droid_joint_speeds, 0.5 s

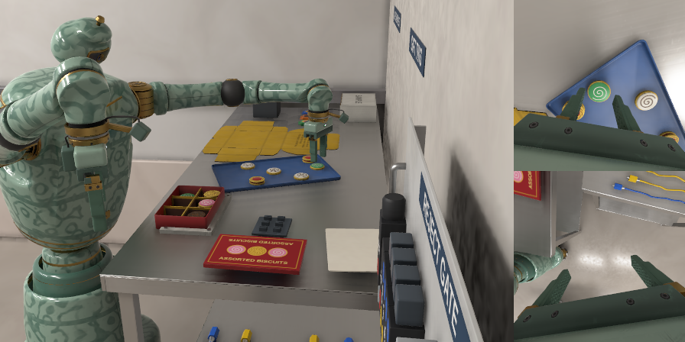R joints 128 31 -87 25 147 -150 10, 641 -437 269, 0 1 -100, 71 -70 -1, 110. L joints 102 57 -81 50 -131 112 -48, 598 553 48, 2 -1 -100, -8 -100 1, 51. Torso joints 181. Base. Camera 1315 -1041 651, -48 80 -35, 86 50 -3

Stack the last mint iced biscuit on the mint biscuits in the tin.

[0.00, 0.00, 0.00, 0.00, 0.00, 0.00, 0.00, 0.00, -0.11, 0.03, 0.04, 0.05, 0.05, -0.11, 0.08, 0.50, 0.000, 0.000, 0.000, 0.000]
